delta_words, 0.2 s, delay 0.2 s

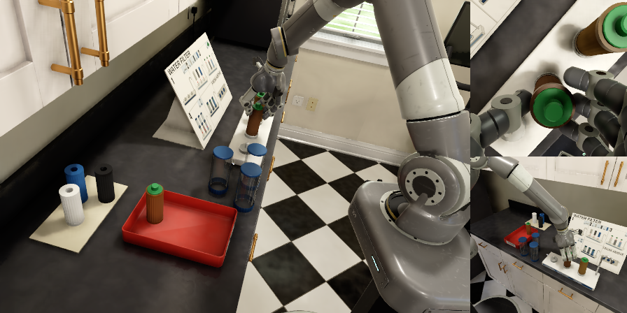R 158 589 1061, -11 97 24, 90 0 44, 37, tips 0 -28 175, 30 24 176, 0 32 178, -30 23 176. Camera 1640, 8 60 79, 99 -14 0

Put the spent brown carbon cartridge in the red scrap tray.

R up 18 close 14t500500500i500503502m500493499r500504502
